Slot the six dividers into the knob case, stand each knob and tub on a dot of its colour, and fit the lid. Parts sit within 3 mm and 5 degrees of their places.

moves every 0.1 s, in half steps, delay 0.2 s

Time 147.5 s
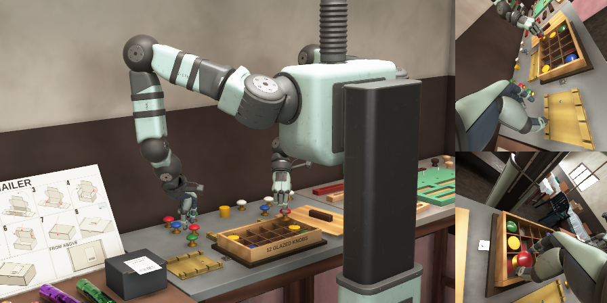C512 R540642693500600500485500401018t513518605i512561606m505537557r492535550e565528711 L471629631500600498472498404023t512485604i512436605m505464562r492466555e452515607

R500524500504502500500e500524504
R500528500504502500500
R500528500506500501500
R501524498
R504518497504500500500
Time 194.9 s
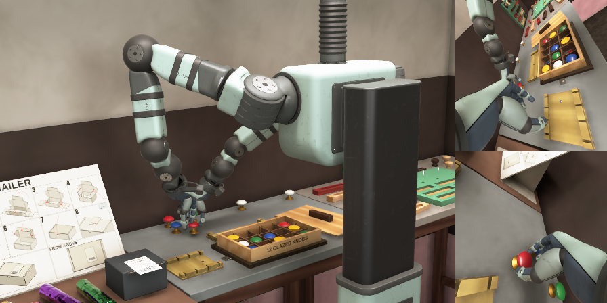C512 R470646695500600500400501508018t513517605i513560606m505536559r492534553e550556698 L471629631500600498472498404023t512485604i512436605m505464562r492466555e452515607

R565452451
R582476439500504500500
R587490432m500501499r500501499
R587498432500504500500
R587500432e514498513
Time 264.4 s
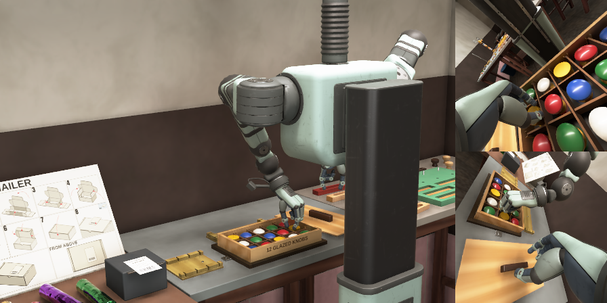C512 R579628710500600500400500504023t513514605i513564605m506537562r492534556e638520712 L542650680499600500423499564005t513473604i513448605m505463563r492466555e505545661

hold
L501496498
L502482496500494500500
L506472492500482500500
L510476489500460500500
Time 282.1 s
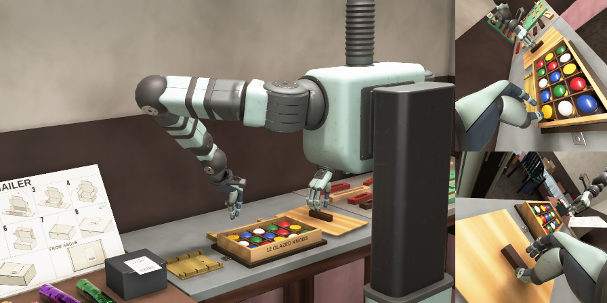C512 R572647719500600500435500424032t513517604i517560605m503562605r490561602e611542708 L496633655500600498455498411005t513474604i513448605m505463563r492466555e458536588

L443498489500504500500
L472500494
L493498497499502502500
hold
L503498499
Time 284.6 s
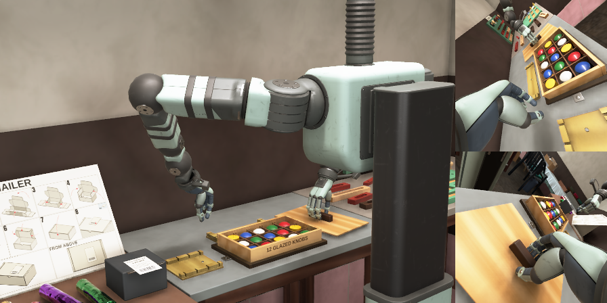C512 R572655719500600501435501424031t513517604i517561605m503561605r490561602e610548707 L480633652499600498449498414005t513474604i513448605m505463563r492466555e458535583

hold
Rt500503500i500496500m500497500r500496500
Rt500505500i500495500m500495500r500495500
Ri500495500m500495500r500495500
Rt500504500i500495500m500495500r500495500
Rt500504500i500495500m500495500r500495500
Rt500504500i500494500m500495500r500495500
Rt500504500i500494500m500495500r500494500
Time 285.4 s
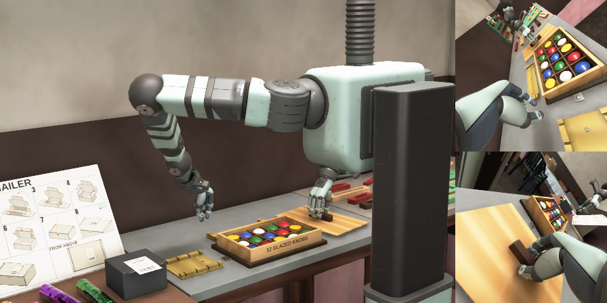C512 R572655719500600501435501424020t513523604i517555606m503555605r490555602e610548707 L480633652499600498449498414005t513474604i513448605m505463563r492466555e458535583

Rt500499500i500499500m500495500r500494500
Rt500502499i500497499m500499499r500494500
Rt500508498i500495498r500497500
Rt501513497i500494498m500500499r500498499
Rt501514496i500494498m500498499r500498499
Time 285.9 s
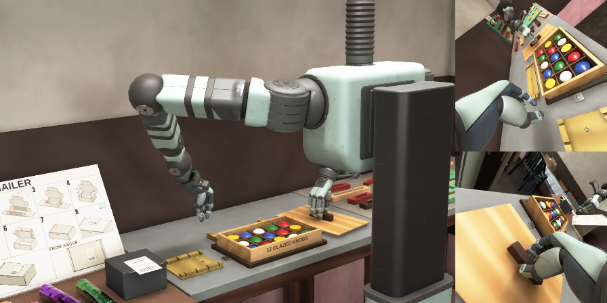C512 R572655719500600501435501424015t513523605i517551605m503550605r489547603e610548707 L480633652499600498449498414005t513474604i513448605m505463563r492466555e458535583

R501484498500502500500
R502456496t500512497
R493434488500512500500t500511497
R478426472500528500500i500493498r501497499
R467436458499540497500
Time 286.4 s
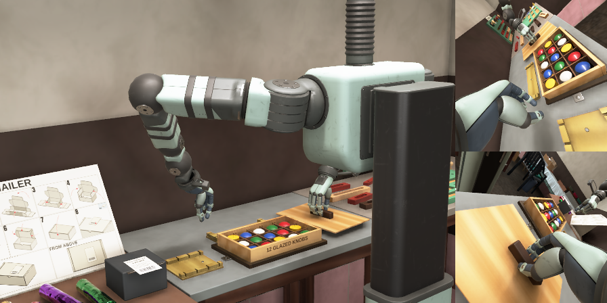C512 R572649718500600501433501426013t514525604i518551606m503550605r489548603e611540708 L480633652499600498449498414005t513474604i513448605m505463563r492466555e458535583

R457460451499544497500e524462496
R455480450501546498500e517480497
R457490451501546498500
R459496452498546499500
R462500454498546499500
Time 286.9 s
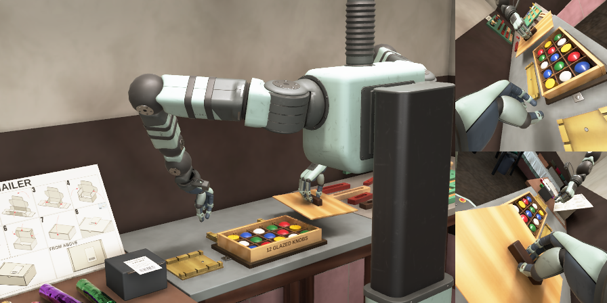C512 R561637707502600500410502457013t514525604i518551606m503550605r490548603e616528706 L480633652499600498449498414005t513474604i513448605m505463563r492466555e458536583

R464498454501546498500 L501500498
R463496456501546498500
R460498457500546500500
R460498457501548498500
R463498456501548498500
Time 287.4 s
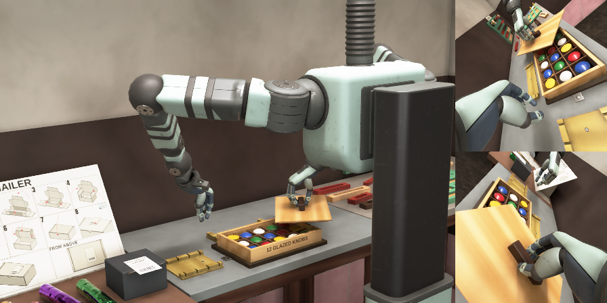C512 R550637695504600498400504500013t514525604i518551606m503550605r490548603e611530706 L480633652499600498449498414005t513474604i513448605m505463563r492466555e458536583

R463498456501546498500
R461500455501546498500e421512481
R459498452501548498500e410512471
R454498448501548498500e394520457
R448500445501546498500e386526442
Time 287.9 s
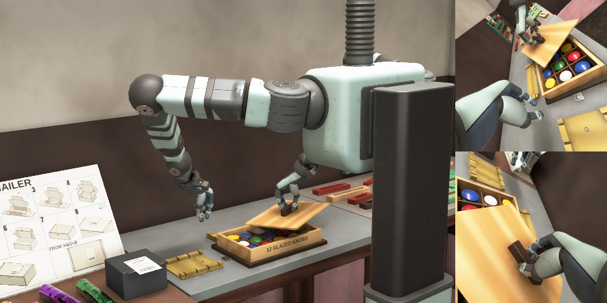C512 R539637683505600496410506544013t514525604i518551606m503550605r490548603e590532702 L480634652499600498449498414005t513474604i513448605m505463563r492466555e458536583

R452504447500542500500
R459510455500534500500
R477510469500520500500t499511497i499493498
R494504489500508500500
hold
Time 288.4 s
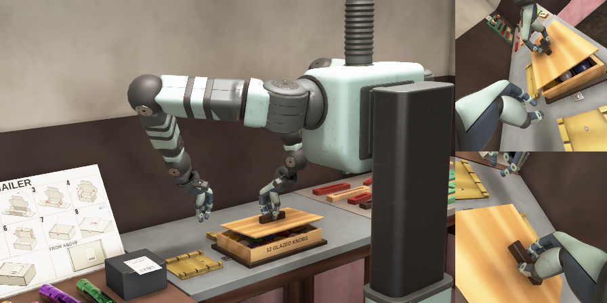C512 R526639668504600494432507573013t514525604i518551606m503550605r490548603e566540688 L480634652500600498449498414005t513474604i513448605m505463563r492466555e458536583

hold
hold
hold
hold
hold
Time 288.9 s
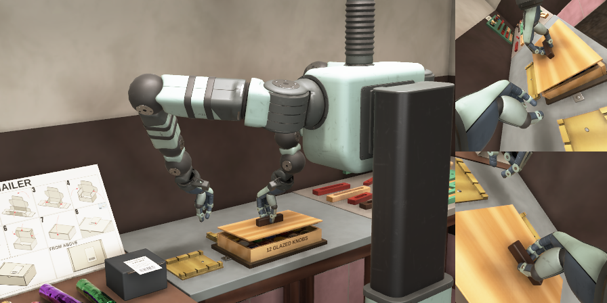C512 R526640668504600494433507574013t514525604i518551606m503550605r490547603e566540687 L480634652499600498449498414005t513474604i513448605m505463563r492466555e458536583

hold
hold
R503498499
hold
R503500499502498501500
R504500500502496501500
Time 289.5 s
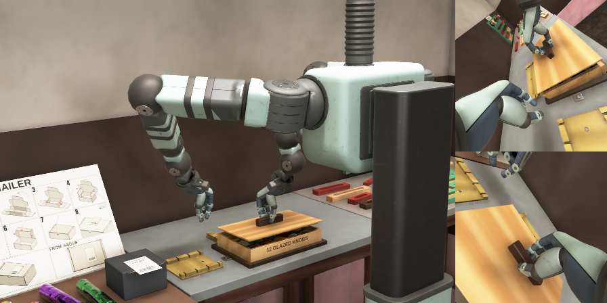C512 R526640668504600494433507574013t514525604i518551606m503550605r490547603e566540687 L480634652499600498449498414005t513474604i513448605m505463563r492466555e458536583

R504500500502494501500
R504500502502494501500
hold
Rt498511497r500496498
hold
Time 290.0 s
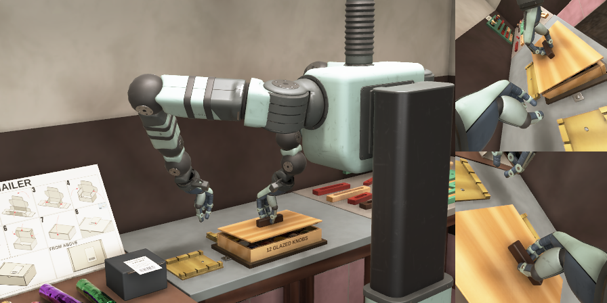C512 R526640668504600495430506571013t514525604i518551606m503550605r490547603e566540688 L480634652499600498449498414005t513474604i513448605m505463563r492466555e458536583

hold
hold
hold
hold
R503502499496498503500
R501504498
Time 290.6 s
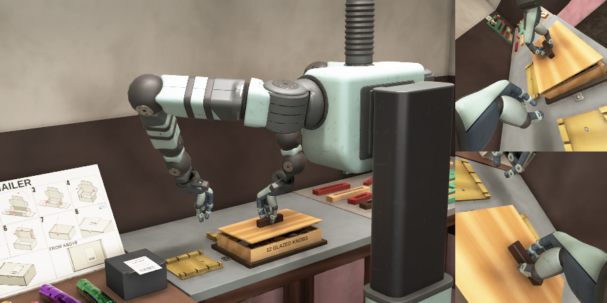C512 R526640668504600495430506571014t513524605i517551606m503550605r489547602e566540688 L480634652499600498449498414005t513474604i513448605m505463563r492466555e458536583

R503504499497500501500
R503504499
hold
hold
hold
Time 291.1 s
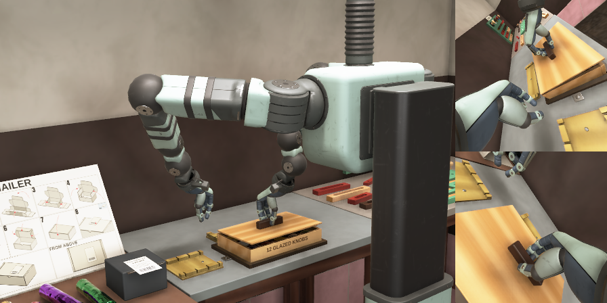C512 R526642668503600493430507571014t513524605i517551606m503550605r489547602e568541689 L480634652499600498449498414005t513474604i513448605m505463563r492466555e458536583

R502516501502498505500t499506499i500497499m500499500r500499499
R501530503505498509500t501500500i500499500m500499500r500499500
R502520501t500499500i500501500m500501500r500501500
R503504499501500503500i500501500
R504500497t500500499i500502500m500502500r500502500
R505496498t500499500i500503500m500502500r500502500
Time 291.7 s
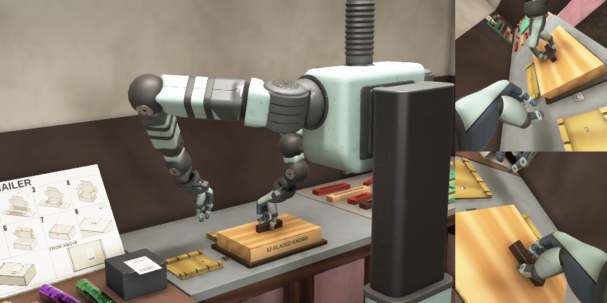C512 R525645669498600495429502570016t513522605i517551606m503550605r489547602e567544689 L480634652499600498449498414005t513474604i513448605m505463563r492466555e458536583

Rt500495500i500507500m500506500r500506500
R503496499t499493500i500510500m500509500r500509500
Rm500510501r500513500
Rt500497500
Rt500499500i500501500m500503500
